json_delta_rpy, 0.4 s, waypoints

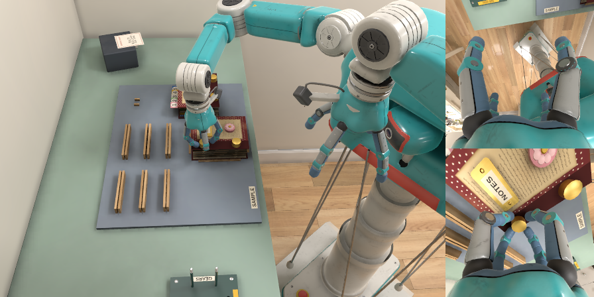R 336 -421 72, -6 10 -99, 47 88 6, 27, tips 0 -21 123, 21 0 123, 0 19 122, -21 0 123. L 352 -35 396, 0 0 -100, 0 -100 0, 126, tips 0 73 123, 73 0 123, 0 -73 123, -73 0 123. Base. Camera 797 151 883, -45 -48 -75, -76 65 3

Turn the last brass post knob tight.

{"right": {"position": {"x": -1.5, "y": -0.1, "z": 0.5}, "rotation": {"roll": 0.4, "pitch": -6.1, "yaw": 54.4}, "thumb": {"thumb_x": 0.0, "thumb_y": 0.1, "thumb_z": 0.0}, "index": {"index_x": -0.2, "index_y": 0.0, "index_z": -0.1}, "middle": {"middle_x": 0.0, "middle_y": -0.2, "middle_z": -0.8}, "ring": {"ring_x": 0.8, "ring_y": 0.0, "ring_z": -0.8}}, "left": {"position": {"x": -0.2, "y": -0.2, "z": 0.0}}}
